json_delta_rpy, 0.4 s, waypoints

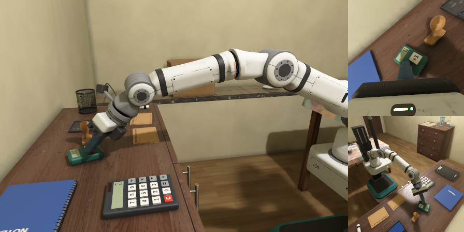R 939 -10 41, 65 -15 -74, -48 -84 -25, 0. Camera 809 625 346, -16 -93 -34, -98 17 -2

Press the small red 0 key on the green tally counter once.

{"arm": {"position": {"x": 0.3, "y": 0.0, "z": -0.2}, "rotation": {"roll": 0.0, "pitch": 0.3, "yaw": 0.0}}}
